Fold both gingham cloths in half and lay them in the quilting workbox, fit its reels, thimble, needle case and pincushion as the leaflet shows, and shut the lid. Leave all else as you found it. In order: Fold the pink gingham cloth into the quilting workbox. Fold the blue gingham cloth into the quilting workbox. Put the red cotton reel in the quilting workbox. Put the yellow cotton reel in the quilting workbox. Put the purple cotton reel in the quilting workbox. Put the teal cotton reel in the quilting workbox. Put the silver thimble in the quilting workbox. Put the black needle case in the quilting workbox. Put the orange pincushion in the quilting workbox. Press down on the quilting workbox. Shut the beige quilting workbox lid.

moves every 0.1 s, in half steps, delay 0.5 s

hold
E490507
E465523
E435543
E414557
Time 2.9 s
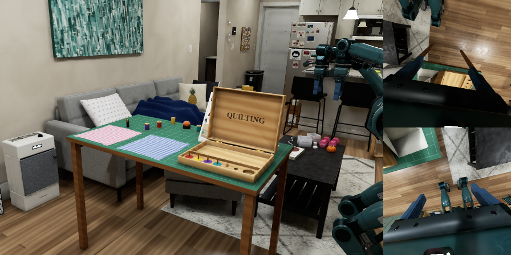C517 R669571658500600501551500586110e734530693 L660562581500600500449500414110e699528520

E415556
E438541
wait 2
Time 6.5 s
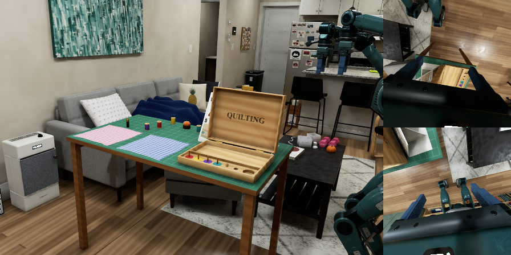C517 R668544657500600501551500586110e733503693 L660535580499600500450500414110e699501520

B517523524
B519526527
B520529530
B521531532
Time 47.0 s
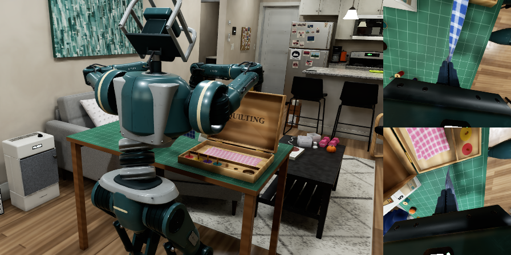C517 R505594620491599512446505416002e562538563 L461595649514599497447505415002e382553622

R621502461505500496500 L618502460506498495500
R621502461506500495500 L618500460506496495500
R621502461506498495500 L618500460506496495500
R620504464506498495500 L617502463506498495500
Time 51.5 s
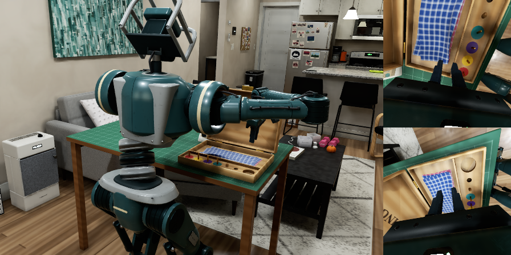C517 R571608569499597526449522417022e599554487 L520617604518598504452513413022e442557632

R518444454504500498500 L491482486495500504500
R512466470502500499500 L496490491
R506482484
R504492494 L499498498498500501500
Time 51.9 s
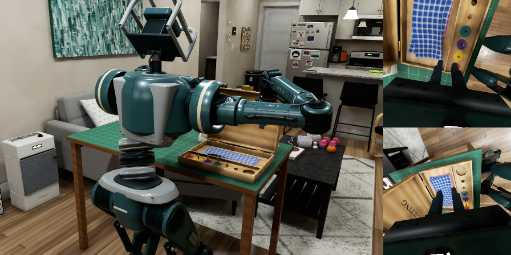C517 R576590556501595531448527419022e594556469 L518610599515599497451505413022e441553632

R502498499500502500500
hold
hold
hold
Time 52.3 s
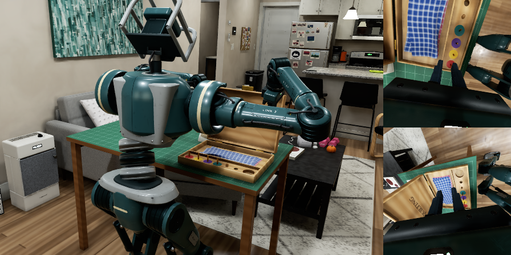C517 R580577546503594533449530420022e590559461 L516606596512599494450501413022e441551632

B499502494
B499506484
B498510471
B497514460
B496518450
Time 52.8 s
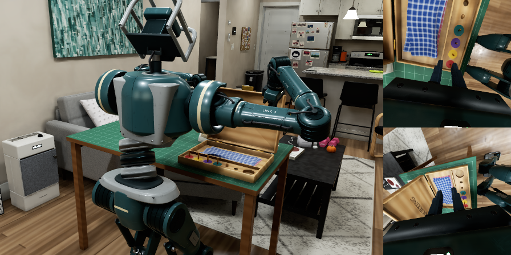C517 R580576545504594534448531420022e590559461 L516606596512599493450500413022e441551632

B496521441
B495524432
B495526426
B495527421
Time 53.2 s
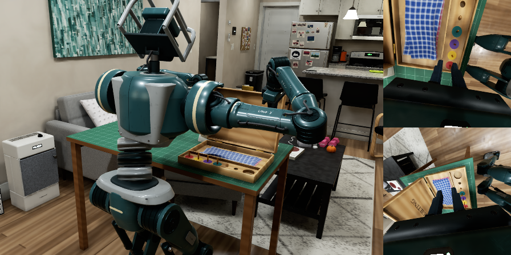C517 R579577540506594533444530423022e585559456 L518606594511599492445500416022e444551633

B495528419
B495529418
B495528420
B495527423
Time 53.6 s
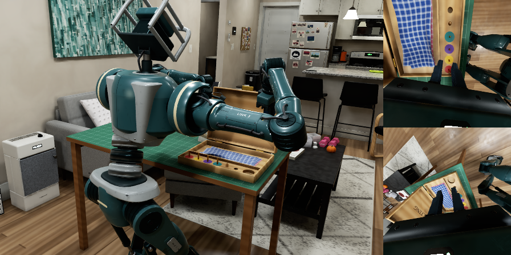C517 R574577525511594532433530432022e565559440 L521606588510599491433500425022e455551638

B495525428
B495523434
B496521441
B497517451
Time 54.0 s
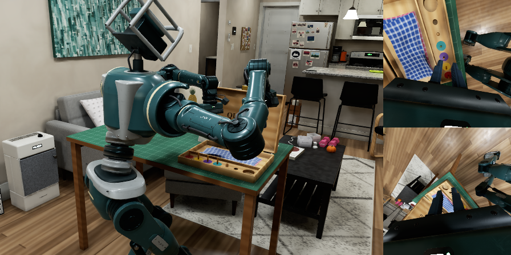C517 R559576502519594528418531452022e534559424 L526606576507599488416500445022e473551642

L502500501 B497513461
B498509472
B499505484
hold
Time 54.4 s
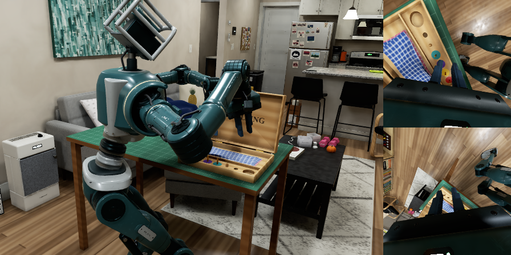C517 R546576488524594524410531468022e502559416 L527606568505599487408500462022e489551642

hold
hold
hold
L493502525500500500534
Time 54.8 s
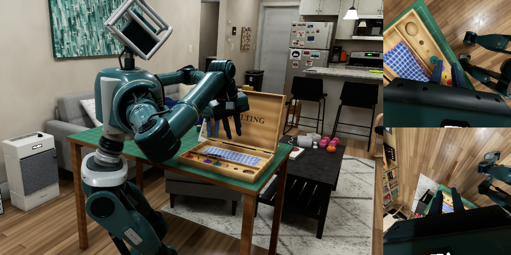C517 R536576481526594521407531480022e484559414 L527606562503599487404500474022e498551640

L485506554
L474512588500498500500
L468516612501496503500
L459518624501496503500
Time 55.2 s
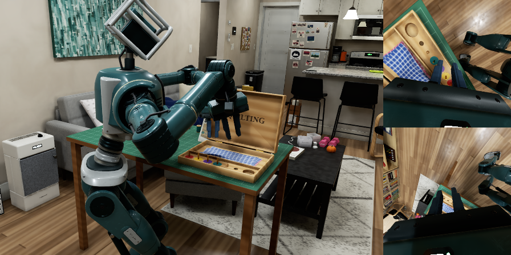C517 R536576480526594521407531480022e483559414 L527606562503599487403500474022e499551640

L453518628502496501500
L448518630503494499500e374510584
L448518632502494501500e366510570
L448518630502494501500e361512556
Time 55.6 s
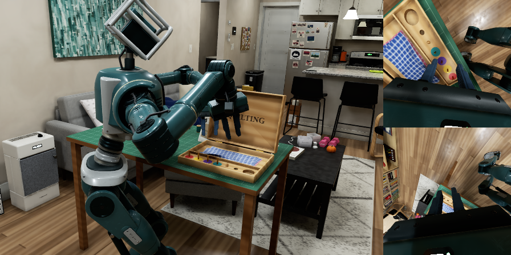C517 R536577480526594521407530480022e483559414 L524607572504599487404500474046e492553649

L446518630502494501500e358512540
L445518629504494499500e359510525
L445516629504492499500
L444516631504490501500
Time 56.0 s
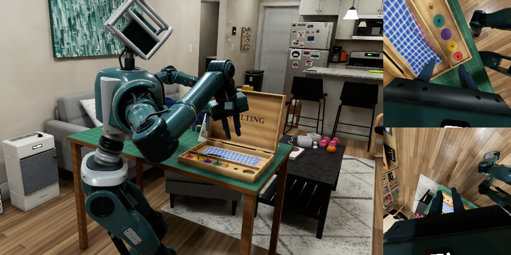C517 R536576481526594521407531480022e483559414 L513611602504599488405500470056e470556668

L446516631504490501500
L445518629506488502500
L442518630506486502500
L442518630505484504500
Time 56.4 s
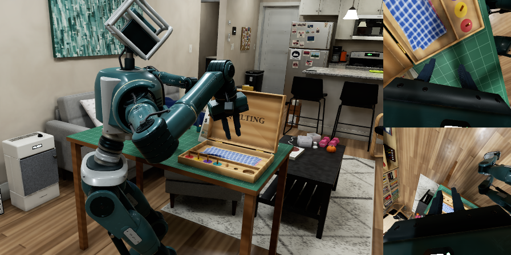C517 R536577481526594521407531480022e483559414 L502615629505599489406501466056e440558677

L442516630507482505500e443502481
Re502502501 L441518627507478505500e457506482
L436518628507476505500e468504484
L435516627508472507500e479498488
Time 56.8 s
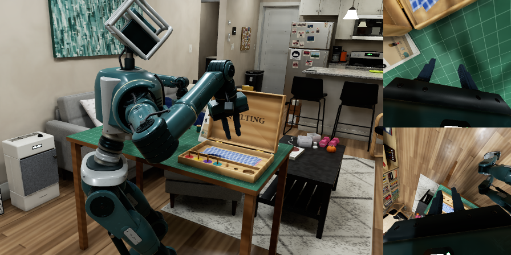C517 R536576481526594521407531480022e483559414 L490618656504600492409500458056e415560675

L433514627508470507500e488500493
L429512625508466507500e495502496
L429510619509464505500
L434506606509466505500
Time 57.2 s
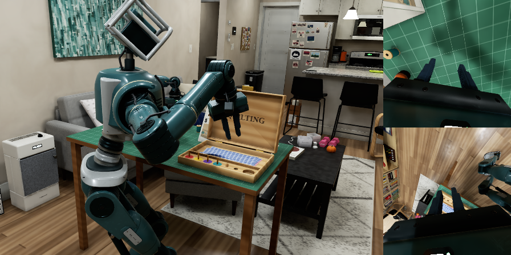C517 R536577480526594521407530480022e483559414 L477622683502600495416499446056e403560671

L443504586507470505500
L461502560505478504500
L476502538503484503500
L491500518
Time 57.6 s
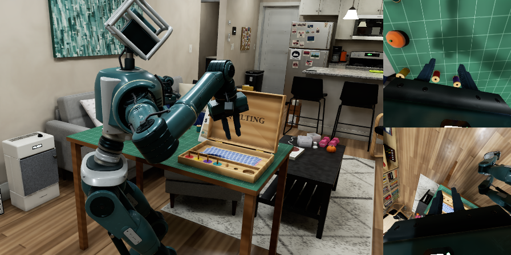C517 R536577481526594521407530480022e483559414 L462625709498600500431498428056e399560670

L498500506
hold
hold
L501524504
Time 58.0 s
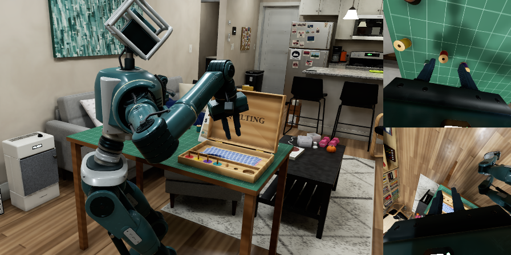C517 R536576481526594521407531480022e483559414 L451626725495600503446499416056e401560670

L501548509
L500562506
L499562504
L497552501
L497536501
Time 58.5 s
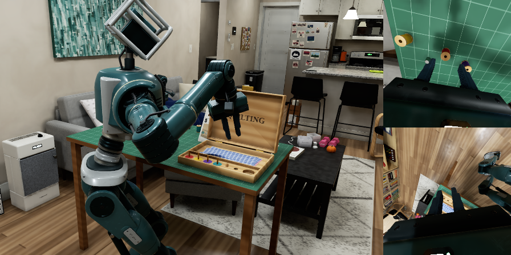C517 R536576481526594521407531480022e483559414 L450626727494600503447500415056e402560671

L499518502
L500506500
hold
L500500500500500500463
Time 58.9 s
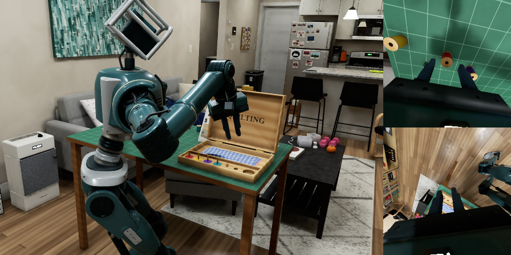C517 R536576481526594521407531480022e483559414 L450637728494600503447499415056e405560672

hold
L500500500
hold
hold
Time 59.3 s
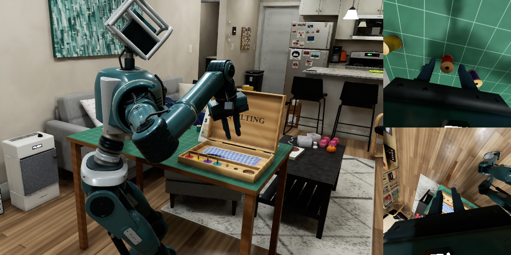C517 R536576481526594521407531480022e483559414 L450642728494600503447500415056e407560673

hold
hold
hold
L500474500
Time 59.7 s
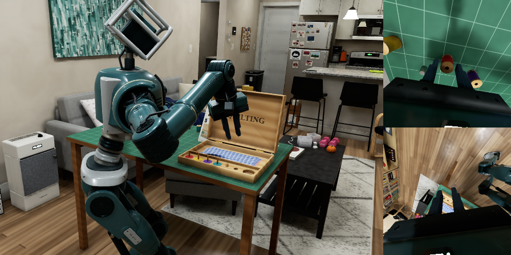C517 R536576481526594521407530480022e483559414 L449642728494600503447500415037e407560673

L505450493e479500492
L523444460e470500489
L543456422e469500486
L558472393497500501500e478498490
L563488378497500503500e491500497
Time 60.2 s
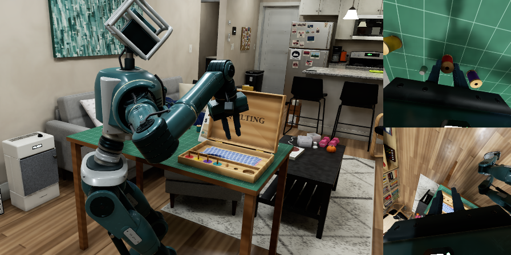C517 R536576481526594521407531480022e483559414 L449642728494600503447500415028e407560673

L564498372495500502500e503500499
L562500371e511502504
L559498368496500501500e520500509
L555496367e529502513
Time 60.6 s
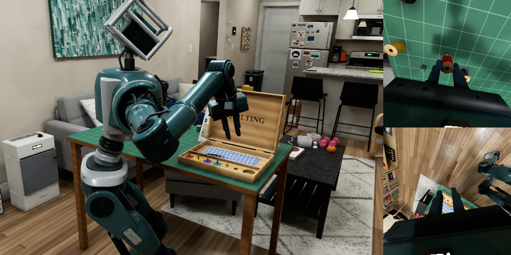C517 R536576481526594521407530480022e483559414 L454632720494600504447500415028e401560670

L554492364
L551492365497500501500
L551492365
L553494366
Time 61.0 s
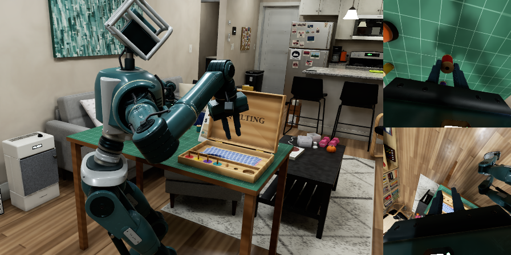C517 R536576481526594521407530480022e483559414 L467630695493600502447498415028e401560670

L554494369497500501500
L554496369e625502514
L554496369e635500502
L552496370e643500488
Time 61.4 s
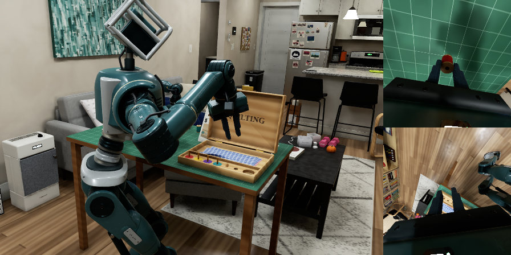C517 R536577480526594521407530480022e483559414 L478629667493600502447498415028e409560673

L542496366500502500500
L533494367
L520494380501500498500
L512494398501500496500
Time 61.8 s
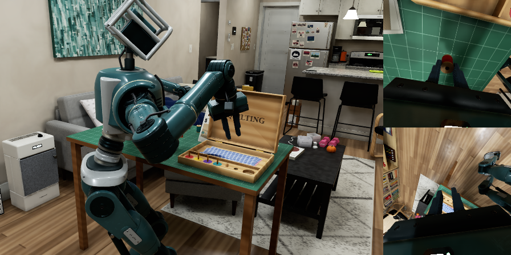C517 R536576481526594521407531480022e483559414 L490628640492600502447497415028e430561677

L503496427e573496456
L500498453e545494470
L499498478500500500500e520500486
L500498494
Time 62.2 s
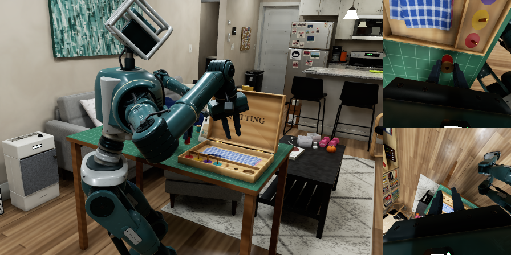C517 R536576481526594521407530480022e483559414 L499627612492600503446498416028e461562672

hold
hold
L506502502
L510506502
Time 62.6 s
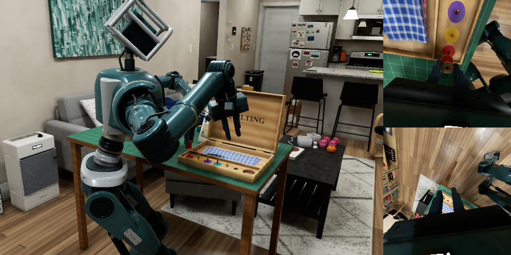C517 R536577480526594521407530480022e483559414 L501626595494600504446500416028e477562663

L508516501
L502522501
L500524500
L500524500
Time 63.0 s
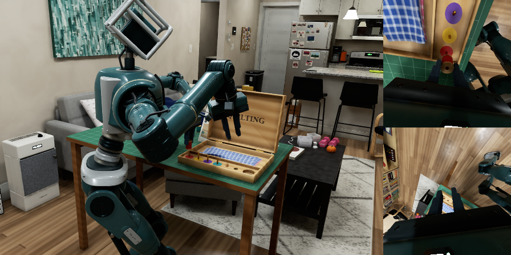C517 R536577481526594521407531480022e483559414 L501626594494600504446500416028e478562663

L500526500
L500526500
L500524500
L500520500
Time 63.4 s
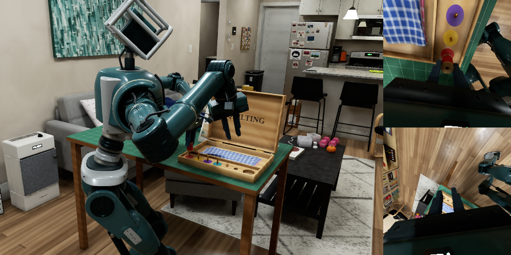C517 R536577480526594521407530480022e483559414 L502628595494600504446500416028e478564662

L500514500
hold
hold
L500506500500500500510
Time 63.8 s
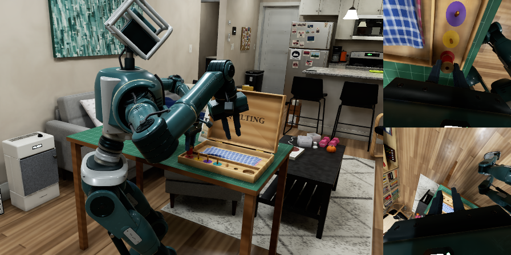C517 R536576481526594521407531480022e483559414 L502634595494600504446500416028e478567662

hold
L500504500
hold
L500494500
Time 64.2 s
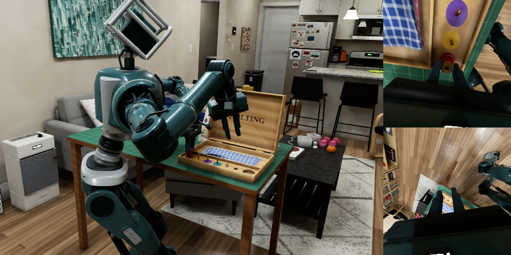C517 R536576481526594521407531480022e483559414 L502636595494600504446500416028e478568662

L500474500
L500450506500498500518
L500436534497486501500
L499440568495472502500
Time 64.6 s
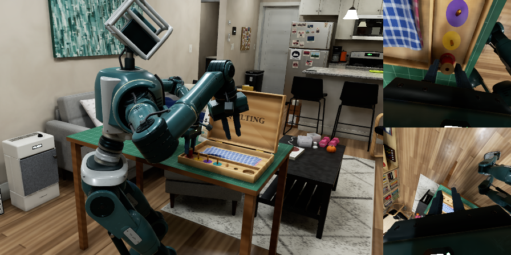C517 R536577481526594521407530480022e483559414 L502637595494600504446500416038e478569662

L495466602495458502500
L488494626495448502500
L482506636496442501500
L475506640499442497500
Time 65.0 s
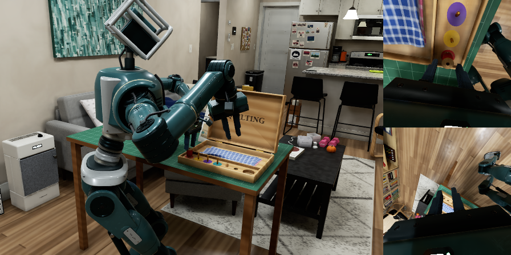C517 R536577480526594521407530480022e483559414 L502630596494600504447500415049e478566662

L469502638501442496500
L465502638501444496500
L463502638503444497500
L465500638505444498500
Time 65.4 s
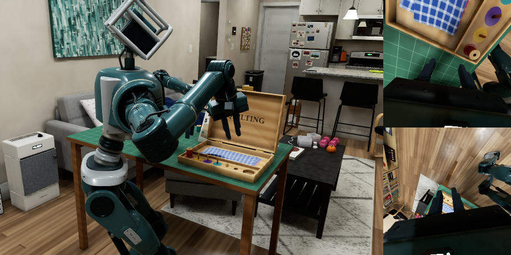C517 R536577481526594521407530480022e483559414 L500624618493600497477496403056e457562673

L466498639505446498500
L470500642506446496500
L473500644506448496500e464502489
L478498643506448496500e480504497
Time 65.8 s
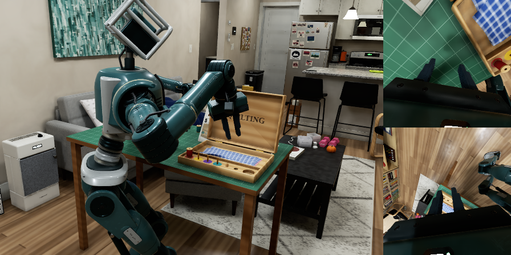C517 R536576480526594521407531480022e483559414 L493625647497600494519495402056e428561677

L482498643508450496500e500504500
L484498643508452496500
L485498646508454496500
L487500646510454497500
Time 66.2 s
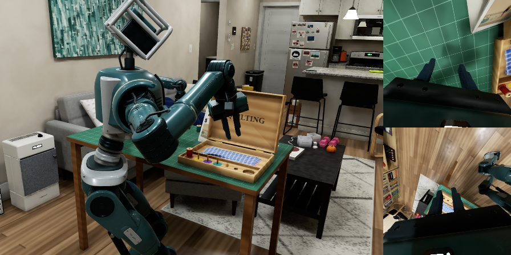C517 R536576481526594521407531480022e483559414 L486625677502600497555497417056e412559674

L485502646511456498500
L478504641511460498500e561502514
L472506630514466497500e560502511
L469508610516474497500e557502508
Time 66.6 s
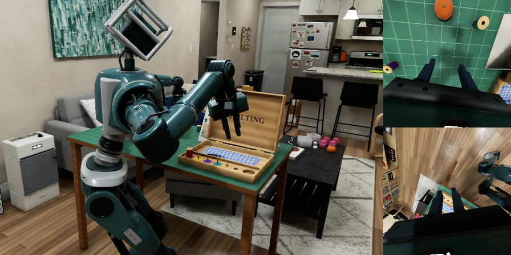C517 R536576481526594521407531480022e483559414 L482624706505600502581498441056e410560674

L474508578513482500500e543506505
L482508549509490499500e528504504
L494504523506496500500
L499500508
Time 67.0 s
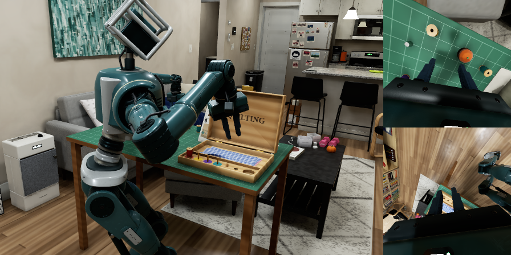C517 R536576481526594521407531480022e483559414 L477624736505599510595499469056e421561676

hold
L502500501
hold
L500504500
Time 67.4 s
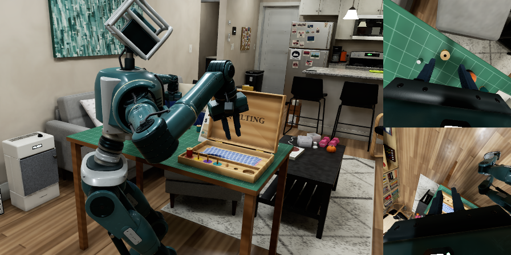C517 R536577481526594521407530480022e483559414 L471626751504598517598499480056e430562677

L497524501
L494546504
L497560508
L501560509
L503550510
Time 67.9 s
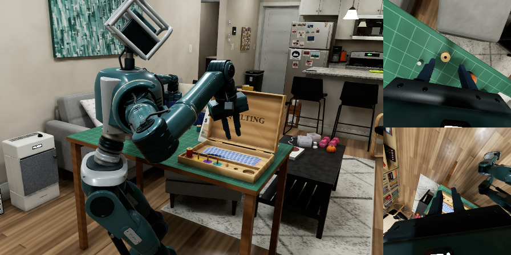C517 R536576481526594521407531480022e483559414 L471626751504598518598500480056e431561677

L502536507
L501518503
hold
hold
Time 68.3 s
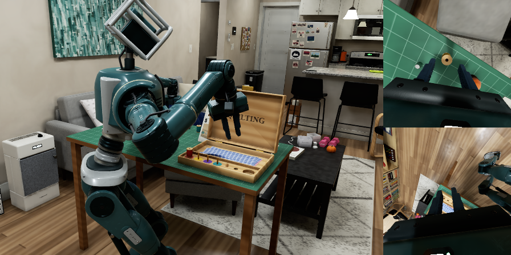C517 R536576481526594521407531480022e483559414 L470634752504598518598500480056e433564677

L500500500500500500463
hold
L500500500
hold
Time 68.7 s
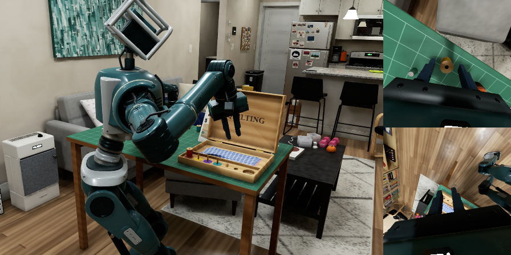C517 R536577481526594521407530480022e483559414 L471642753504598518598500480056e440569676

hold
hold
hold
hold
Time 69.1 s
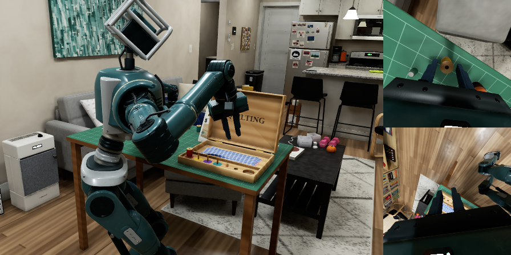C517 R536577481526594521407530480022e483559414 L471642753504598518598500480041e440569676

L501474498
L502450488498500499500
L514442456494502504500
L529454419488506509500
L540472391488506510500
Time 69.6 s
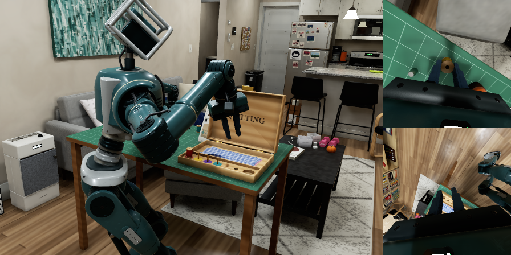C517 R536576481526594521407530480022e483559414 L471642753504598518598500480028e440569676

L541488375488504509500
L543498365492504505500
L542500362
L538500361495500502500
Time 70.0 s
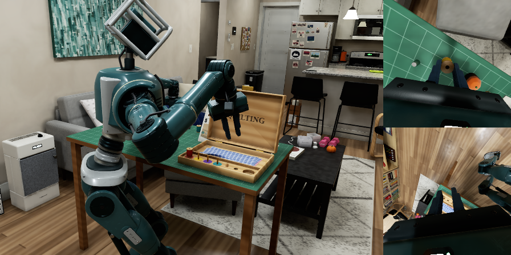C517 R536576481526594521407531480022e483559414 L473633747502599516598501479028e433564677

L538498361
L537498362
L535498362498500499500
L535498362
